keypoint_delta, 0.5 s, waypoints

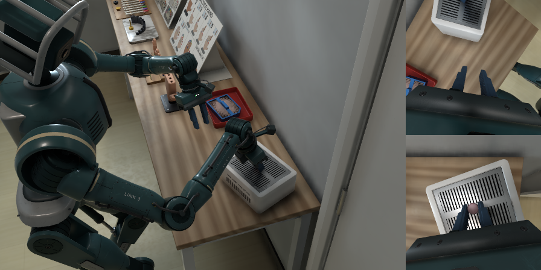R 130 994 916, 32 93 20, 52 0 -85, 23. L -49 922 1046, 20 94 -27, -80 0 -60, 30. Base. Camera 1095, -3 68 73, 100 5 0

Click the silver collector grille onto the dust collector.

R500498502510500479487500517 L500499500499500500499499500 B500500500
